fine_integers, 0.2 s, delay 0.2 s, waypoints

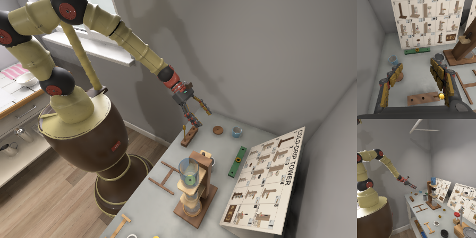R 594 270 192, 76 -12 -64, -16 -99 0, 82. Base. Camera 827 -278 838, -39 56 -74, 87 49 -8
59394,27028,19214,27774,-2198,12933,8242,0,0,0

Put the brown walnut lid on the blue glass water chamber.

59775,34960,12757,27881,-2075,12953,8243,-50,2,0
